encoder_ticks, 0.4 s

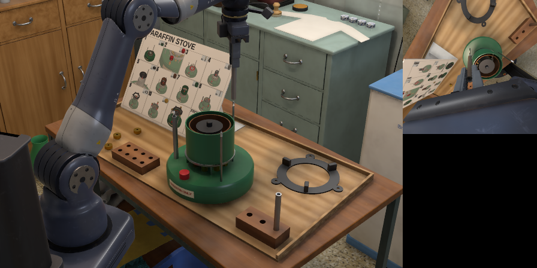R joints 27 39 45 0 96 33, 547 -243 344, 0 0 -100, -86 -50 0, 13. Torso joints 505. Base. Camera -803 -616 946, 81 28 -51, 32 -95 -2
2350,2490,2561,2048,3139,2425,13,505,0,0,2048

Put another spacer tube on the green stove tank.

2350,2492,2627,2048,3070,2425,0,505,0,0,2048
